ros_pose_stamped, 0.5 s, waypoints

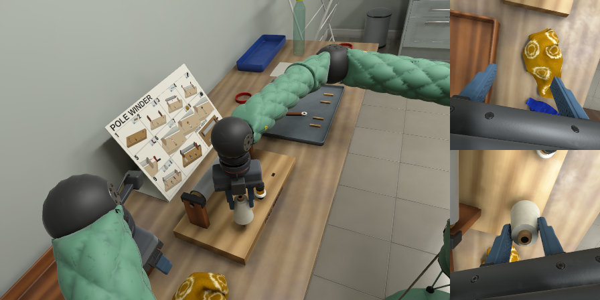R 570 352 129, 0 1 -100, -70 -71 -1, 38. L 546 622 258, 18 -22 -96, -96 -26 -12, 82. Base. Camera 182 702 732, 59 -50 -63, -72 -68 -13
right_pose: {position: {x: 0.5702, y: 0.3515, z: 0.1293}, orientation: {x: -0.926, y: 0.378, z: 0.000, w: 0.003}}
right_gripper: {position: 0.0381}
left_pose: {position: {x: 0.5457, y: 0.6217, z: 0.2577}, orientation: {x: 0.782, y: -0.607, z: 0.140, w: 0.032}}
left_gripper: {position: 0.0819}
base: {forward: 0.0000, left: 0.0000, turn_left: 0.000}

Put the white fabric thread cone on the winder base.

right_pose: {position: {x: 0.5711, y: 0.3512, z: 0.1166}, orientation: {x: -0.926, y: 0.378, z: -0.002, w: 0.003}}
right_gripper: {position: 0.0002}
left_pose: {position: {x: 0.5455, y: 0.6218, z: 0.2577}, orientation: {x: 0.782, y: -0.607, z: 0.141, w: 0.032}}
base: {forward: 0.0001, left: 0.0001, turn_left: 0.000}
